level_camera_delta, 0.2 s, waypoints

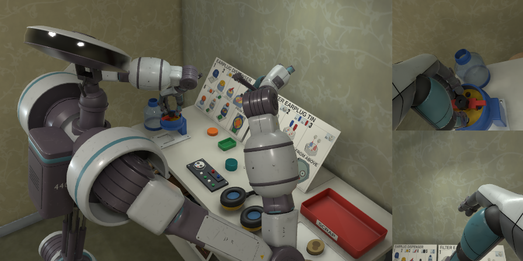R 228 632 1180, -13 55 83, 80 -43 41, 119, tips 21 -14 152, 30 130 154, 6 130 155. L -121 1027 1617, 2 100 1, 86 -1 -50, 36, tips 21 -29 153, 34 -86 155, 9 -86 155. Camera 1193, 0 58 82, 100 0 0

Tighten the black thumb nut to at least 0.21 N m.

R500500500500500500500t500500500i500500500m500500500 L500508500499483501499t500500501i500501500m500500500
